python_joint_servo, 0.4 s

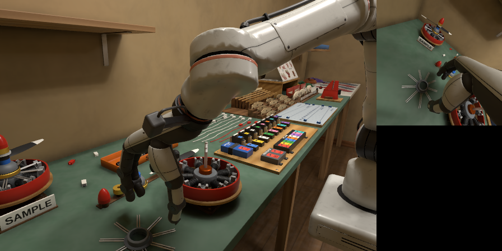R joints -68 23 86 -61 76 64, 407 545 57, -1 -3 -100, 100 -4 0, 90, tips 22 12 177, 34 124 178, 9 123 178, -14 58 94, -31 55 85. Torso joints 327. Base. Camera 111 821 334, 59 -76 -29, -79 -62 1
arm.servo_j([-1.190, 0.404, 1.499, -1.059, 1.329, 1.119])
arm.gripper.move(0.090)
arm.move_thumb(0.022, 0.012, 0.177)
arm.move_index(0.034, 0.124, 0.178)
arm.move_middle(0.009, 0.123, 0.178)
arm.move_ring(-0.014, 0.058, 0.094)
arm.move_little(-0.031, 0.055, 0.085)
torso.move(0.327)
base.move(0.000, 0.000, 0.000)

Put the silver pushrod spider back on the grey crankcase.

arm.servo_j([-1.205, 0.468, 1.434, -1.050, 1.294, 1.129])
arm.gripper.move(0.057)
arm.move_thumb(0.022, 0.027, 0.177)
arm.move_index(0.034, 0.104, 0.178)
arm.move_middle(0.009, 0.103, 0.178)
arm.move_little(-0.030, 0.055, 0.084)
